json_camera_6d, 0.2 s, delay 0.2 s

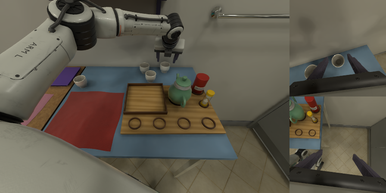R 441 95 222, 3 47 88, 99 8 -8, 128. L 125 -214 640, 10 12 99, 98 13 -12, 80. Base. Camera 1187, 0 -68 -74
{"right": {"position": [0.441, 0.095, 0.222], "rotation": [0.113, -0.876, 0.469, 0.993, 0.085, -0.081], "gripper": 0.128}, "left": {"position": [0.125, -0.214, 0.640], "rotation": [0.143, -0.984, 0.105, 0.984, 0.130, -0.120], "gripper": 0.080}, "base": [0.000, 0.000, 0.000]}

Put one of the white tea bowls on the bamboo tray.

{"right": {"position": [0.441, 0.095, 0.222], "rotation": [0.113, -0.876, 0.469, 0.993, 0.085, -0.081], "gripper": 0.128}, "left": {"position": [0.125, -0.206, 0.649], "rotation": [0.144, -0.984, 0.104, 0.984, 0.131, -0.121], "gripper": 0.080}, "base": [0.000, 0.000, 0.000]}
